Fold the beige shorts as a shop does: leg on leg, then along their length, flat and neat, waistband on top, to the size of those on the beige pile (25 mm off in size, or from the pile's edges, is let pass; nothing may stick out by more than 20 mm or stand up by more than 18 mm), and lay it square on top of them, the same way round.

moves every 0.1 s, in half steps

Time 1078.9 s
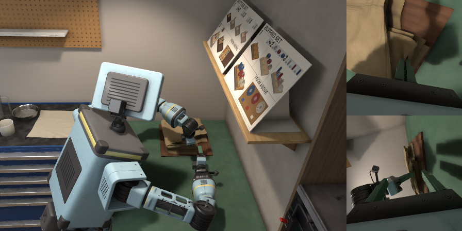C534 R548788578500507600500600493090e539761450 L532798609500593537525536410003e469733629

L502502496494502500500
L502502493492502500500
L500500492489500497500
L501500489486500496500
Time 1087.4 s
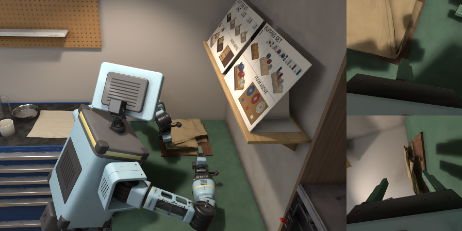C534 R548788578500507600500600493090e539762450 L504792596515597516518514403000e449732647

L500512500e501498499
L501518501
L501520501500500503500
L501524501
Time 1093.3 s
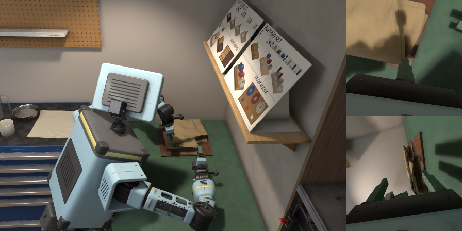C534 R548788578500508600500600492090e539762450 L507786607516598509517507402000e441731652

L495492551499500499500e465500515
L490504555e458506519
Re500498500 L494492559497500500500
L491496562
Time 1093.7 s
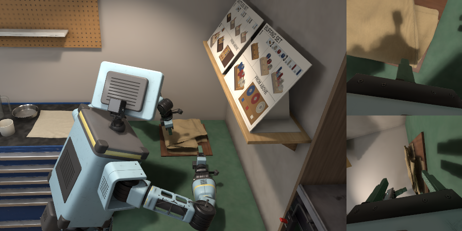C534 R548787578500507600500600493090e539761450 L506785619517598508517505402000e432731656

L490500566497500500500
L492496569
L490502569497502500500
L489502572e463502510
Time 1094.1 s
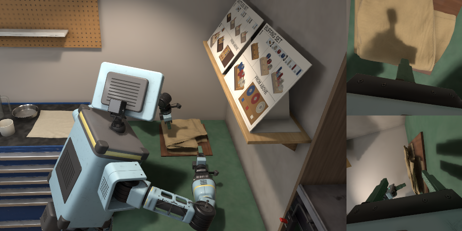C534 R548787578500507600500600493090e539762450 L504785634517598506516503401000e423733659

L488504576499500501500e466498507
L489504575499500501500
L490506569497500500500
L489512562497500503500
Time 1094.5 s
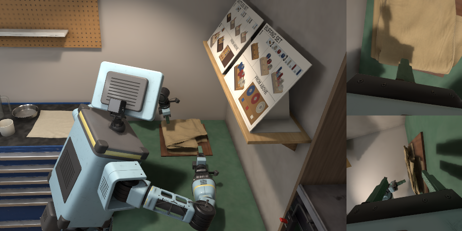C534 R548788578500507600500600493090e539761450 L501786650517599503516501401000e416734660

L492510556
L494516546500500503500
L494524538500500503500
L496532525
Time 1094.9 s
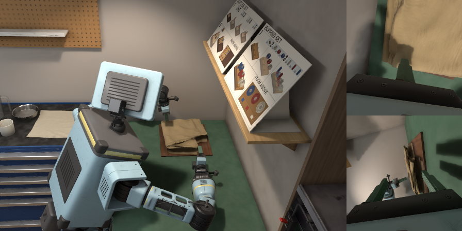C534 R548788578500507600500600493090e539761450 L499790660515599502516500401000e415736661

L496536514
L498534504499500501500
L499528501
L500522500
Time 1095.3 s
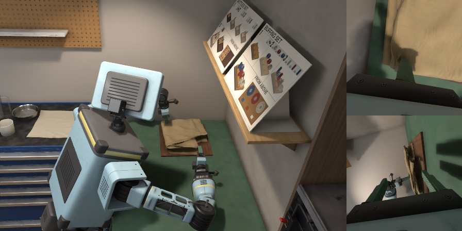C534 R548788578500507600500600493090e539761450 L499797662514599502516499401000e415739661

L500514500
hold
hold
hold
L501502501
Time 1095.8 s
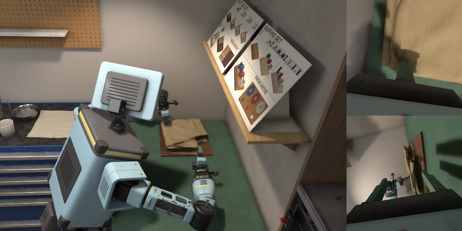C534 R548788578500507600500600493090e539761450 L499799662514599502516500401000e415739661

L501502504
L503502506
L503502506
L501502507
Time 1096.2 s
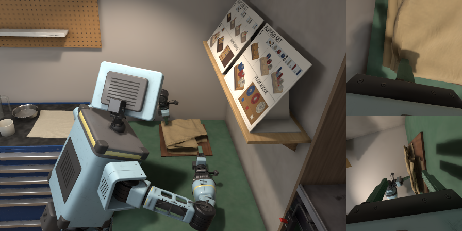C534 R548788578500507600500600493090e539761450 L499799663514599502516500401000e415739661

L502502509
L502502509
L502502509
L502502509
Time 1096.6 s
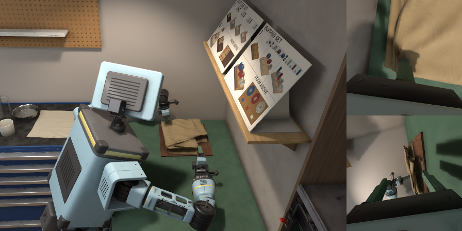C534 R548788578500507600500600493090e539761450 L499799665514599502516499401000e415739661

L501502507
L503500506
L501500504
hold
L500502503
hold
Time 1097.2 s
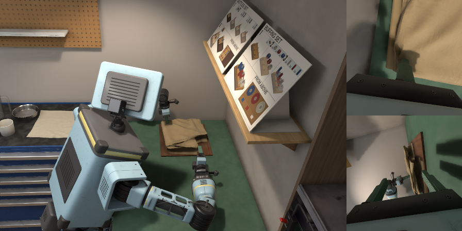C534 R548788578500507600500600493090e539761450 L500799666514599502516499401000e416739661

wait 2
L499502501
L496502501
L493502501
L493500501
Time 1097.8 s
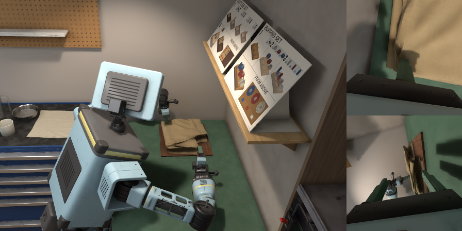C534 R548788578500507600500600493090e539761450 L499799666514599502516499401000e415739661

L496490501e493488501
L499478501
L501470501
L504466502
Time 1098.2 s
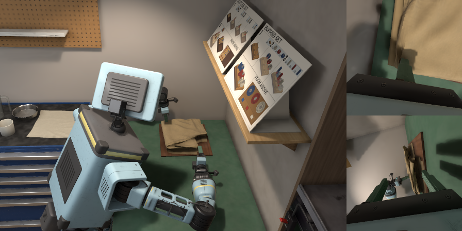C534 R548787578500507600500600493090e539762450 L498795666514599502516500401000e414737661

L510468502503500500500
L518470502
L532472503503500500500
L544472504504498502515
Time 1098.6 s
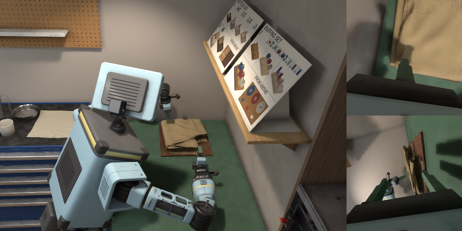C534 R548787578500507600500600493090e539762450 L502788667514599503516501401000e418735660

L551476505507498502500
L555482507507500502530
L553490508506500500500
L552496507504500499517
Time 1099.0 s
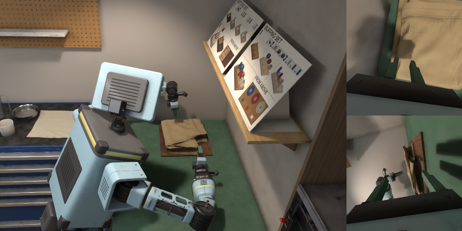C534 R548788578500507600500600493090e539762450 L514784668513599508516505402030e431733657

L549502507504500502500e551494478
L546502506504498502500e549492477
L546502506
L544504506503500500500
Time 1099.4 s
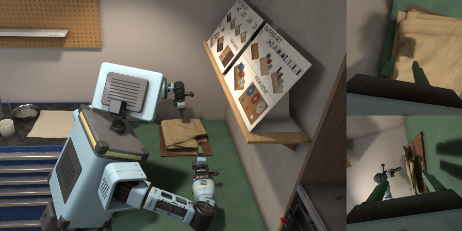C534 R548788578500507600500600493090e539762450 L524784669512599510517508402045e442732652

L541508506504500502500
L535506506
L531506504501500501500
L527506506501500501500
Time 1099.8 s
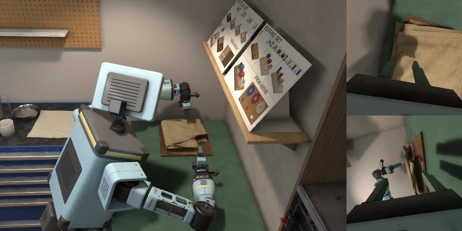C534 R548788578500507600500600493090e539762450 L532786671511599511517509402045e452733646

L515506502
L506502500
hold
hold
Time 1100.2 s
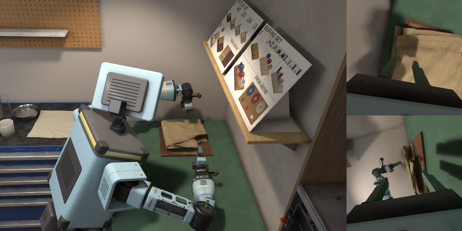C534 R548788578500507600500600493090e539762450 L534787671511599512517510402045e455734643

L498504507504500502495
L499510514508498503490
L499516517510498502500
L499518517510500502497
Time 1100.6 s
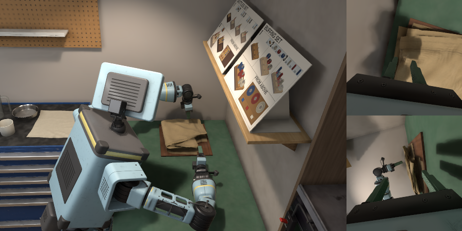C534 R548788578500507600500600493090e539762450 L534789674509598518518516403032e455735643

L499522514508500503500
L500526508
L500528506501500501500
L498526504500500503500
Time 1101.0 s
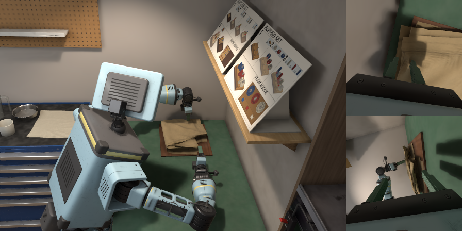C534 R548788578500507600500600493090e539762450 L534795676507598520517519403032e456737642

L501522501
L503518500499500501494
L500512500
L500504500500500500488
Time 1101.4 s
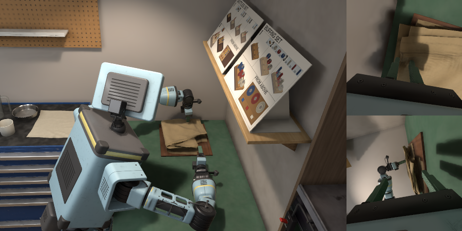C534 R548788578500507600500600493090e539762450 L534798676506598520517518403020e458739641

L500502500
L500502497500500500494
hold
L500502500499500501494
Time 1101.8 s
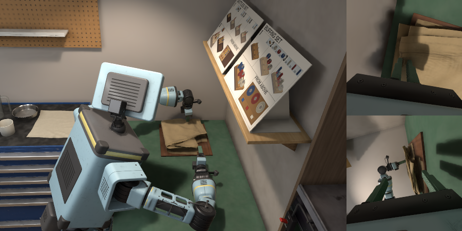C534 R548788578500507600500600493090e539762450 L534798676506598520517518403006e458740641

hold
L500502500499500499495
L500502500
hold
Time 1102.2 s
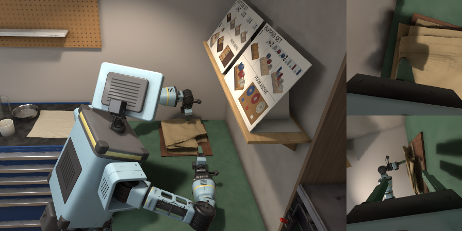C534 R548788578500507600500600493090e539762450 L534799676506598519517517403000e458740641

L501502499
hold
hold
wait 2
L499500501501500501500
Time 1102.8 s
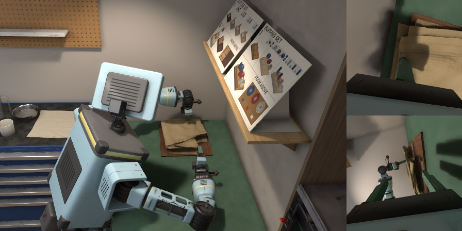C534 R548788578500507600500600493090e539762450 L534799675506598519517518403000e458740641

L498500504504500502500
L498500507508500500500
L498500507508498500500
L498500507510498502500e501492499
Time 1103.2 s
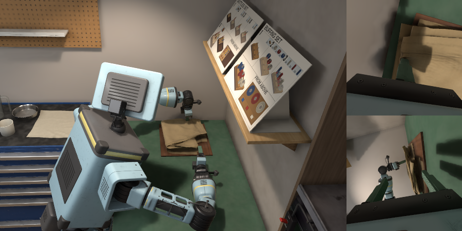C534 R548788578500507600500600493090e539762450 L533799677505597524518523404000e457740642

L500502508510500502500
L501500507510500502500
L498502507508498500500
L498500504508498500500
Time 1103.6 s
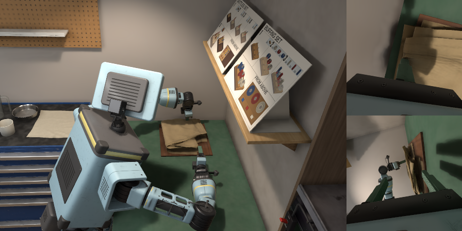C534 R548788578500507600500600493090e539762450 L533799678504595531518530406000e458739641

L497502506507500502500
hold
hold
hold
L500494500
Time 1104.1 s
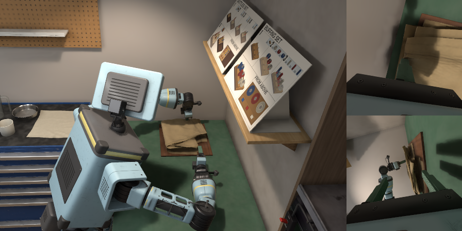C534 R548788578500507600500600493090e539762450 L533799679503594534518532407000e457739641

L500488500499500499500
L499484499496500498500
L497482497494500500500
L497480497494500500500
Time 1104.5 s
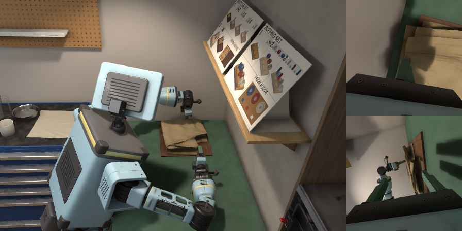C534 R548788578500507600500600493090e539762450 L533796678504595531518530406000e457737642

L497480494493500498530
L496480490487500498500
L496480487485502498540
L495482483482502498540
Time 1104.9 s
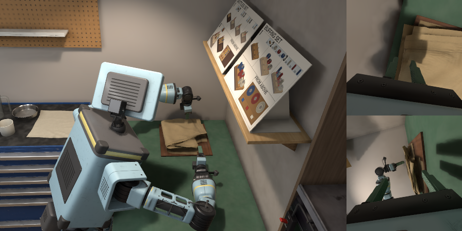C534 R548788578500507600500600493090e539762450 L532791676506598521517520404039e455736643

L494484481480502496540
L494488481479502498540
L494496481479502498531
L495502480479502498500
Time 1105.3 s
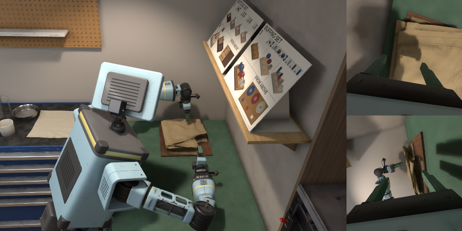C534 R548788578500507600500600493090e539762450 L531789672509599506516504401092e454736644

L495504483482502498500
L497504484482502498500
L496504487485500498500
L499504493492500500500
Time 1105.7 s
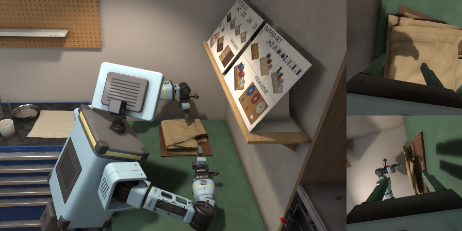C534 R548788578500507600500600493090e539762450 L530790669510599494515492402092e453737645

L499502499
hold
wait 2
L500506500
L499514501500500500494
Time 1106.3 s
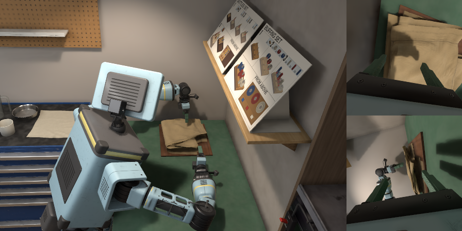C534 R548788578500507600500600493090e539762450 L530791669510599493515492402092e453738645

L500522503501500501500
L500524503e506502497
L500524503503500503500
L500524503501500504500
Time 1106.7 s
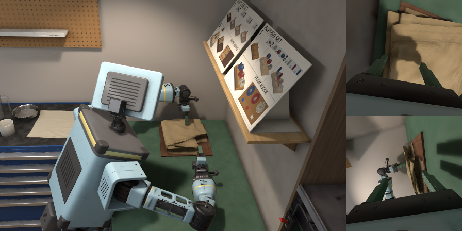C534 R548787578500507600500600493090e539762450 L530795669509599495516493401086e454739644

L500524500
L500518500
hold
hold
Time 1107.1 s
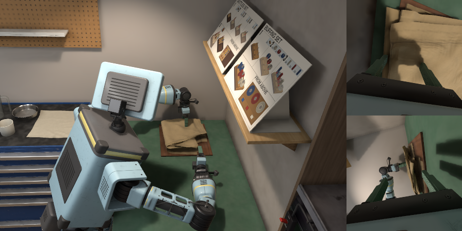C534 R548788578500507600500600493090e539762450 L530799669507600494516493401086e455741643

L500500500501500501489
hold
hold
hold
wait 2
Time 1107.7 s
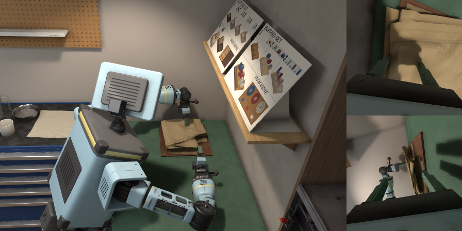C534 R548788578500507600500600493090e539762450 L530799669507600495516494401075e455741643

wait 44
L501500501500500500490
hold
L500500500
hold
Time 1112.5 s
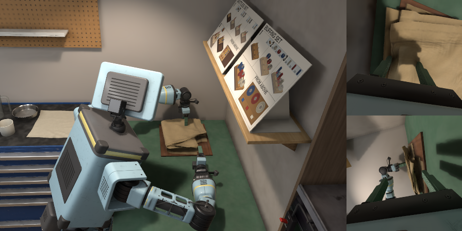C534 R548788578500507600500600493090e539762450 L530799669507600495516494401065e455741643

hold
L500500500500500500490
hold
hold
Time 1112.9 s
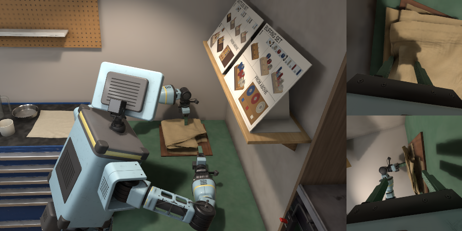C534 R548788578500507600500600493090e539762450 L530799669507600495516494401055e455741643

L500500503
L500500503500500500490
L500500500500500500490
L500500500501500501490
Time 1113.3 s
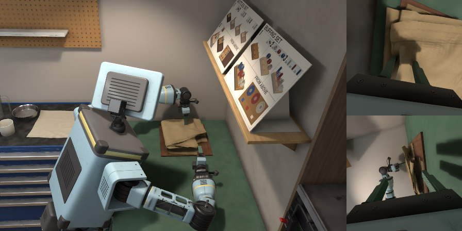C534 R548788578500507600500600493090e539762450 L530799669507600494516494401045e455741643

L500500503503500500490
L500500503503500500490
L500500503503500500490
L500500503503500500490
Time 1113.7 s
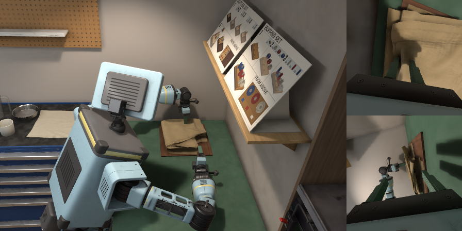C534 R548788578500507600500600493090e539762450 L530799670506600497516496401025e455740643

L500502503500500500490
L500502503500500500490
L500502503503500500490
L500500503503500500492
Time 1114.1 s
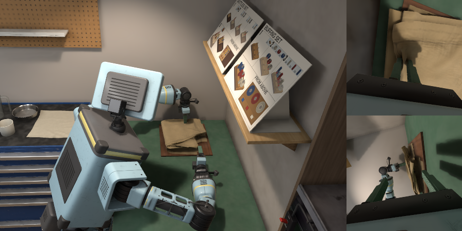C534 R548788578500507600500600493090e539762450 L530799671506600498516497401009e455740643

L500500503503500500492
L500500503503500500495
hold
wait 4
L500500503503500500500
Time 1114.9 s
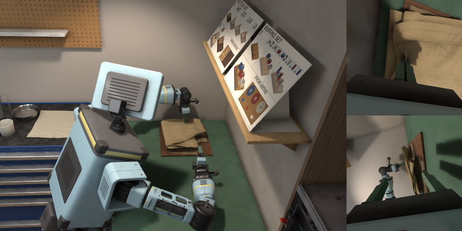C534 R548788578500507600500600493090e539762450 L530799671506600499516498401002e455740643

L500498506507500502500
L498496507510498502500
L498496507513498502500
L498496510515500502500
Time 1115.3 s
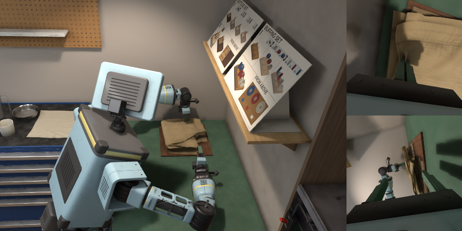C534 R548788578500507600500600493090e539762450 L529798672505600506516505401002e454739644

L500498508513500502500
L500498508511500501500
L501500507510500502523
hold
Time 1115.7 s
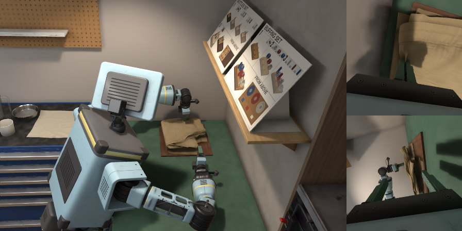C534 R548788578500507600500600493090e539762450 L529798674503599515516514402007e454739644

L501500501
hold
L500498500501500499500
L500494503504500499500
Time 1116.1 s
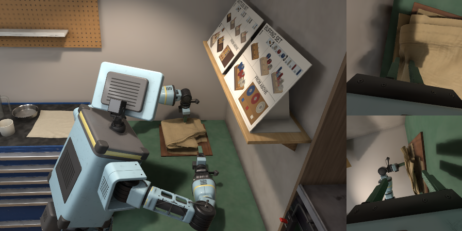C534 R548788578500507600500600493090e539762450 L529798674503599516516515402025e454738644

L500490506510498499500
L500490506513498499500
L498490510514500501500
L498492515520500501500
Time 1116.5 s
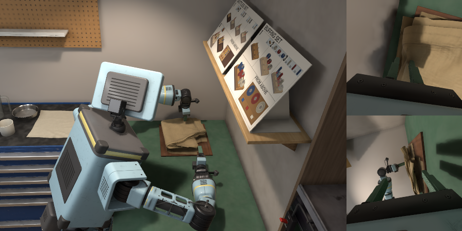C534 R548788578500507600500600493090e539762450 L529796676503597524517523404025e453737645

L498494518523498501500
L499496520525498501500
L499496520525498501500e501488499
L499492514517498501500
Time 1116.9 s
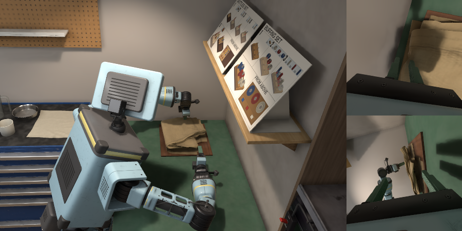C534 R548788578500507600500600493090e539762450 L529795680502591541518541410025e453735645

L497486508510498499500
L494482503
L493480501503500497500
L493478498500500497500
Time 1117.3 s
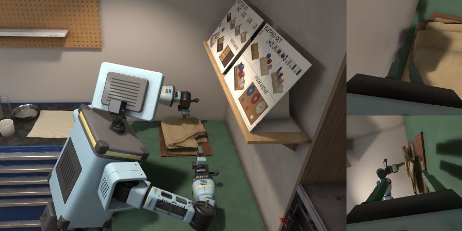C534 R548787578500507600500600493090e539762450 L528791681502589546519545413025e451733646

L493480495497500497500
L493482493494500497500
L493484493492502497500
L495486488486502496500
